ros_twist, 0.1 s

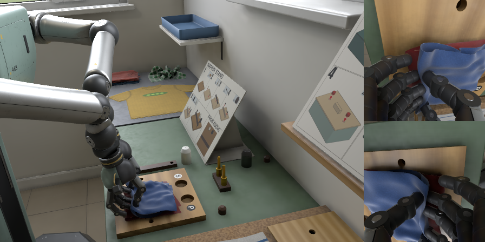R 485 -318 62, 21 3 -98, -96 -21 -21, 1, tips 0 -10 144, 23 27 146, 0 9 147, -23 3 145. L 466 -233 62, 25 -21 -94, 95 23 20, 2, tips 0 7 144, 23 -25 146, 0 -13 146, -23 -4 146. Base. Camera 635 -1060 662, 0 90 -43, 100 -3 -6

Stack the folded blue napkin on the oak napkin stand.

right_twist: {linear: {x: 0.000, y: 0.000, z: 0.000}, angular: {x: 0.00, y: 0.00, z: 0.00}}
right_gripper: {position: 0.036}
right_thumb: {thumb_x: 0.000, thumb_y: -0.013, thumb_z: -0.005}
right_index: {index_x: 0.000, index_y: 0.000, index_z: 0.000}
right_middle: {middle_x: 0.000, middle_y: 0.019, middle_z: 0.002}
right_ring: {ring_x: 0.000, ring_y: 0.078, ring_z: 0.000}
left_twist: {linear: {x: 0.000, y: 0.000, z: 0.000}, angular: {x: 0.00, y: 0.00, z: 0.00}}
left_gripper: {position: 0.036}
left_thumb: {thumb_x: 0.000, thumb_y: 0.025, thumb_z: -0.005}
left_index: {index_x: 0.000, index_y: 0.000, index_z: 0.000}
left_middle: {middle_x: 0.000, middle_y: -0.010, middle_z: -0.007}
left_ring: {ring_x: 0.000, ring_y: 0.000, ring_z: 0.000}
cmd_vel: {linear: {x: 0.000, y: 0.000}, angular: {z: 0.00}}
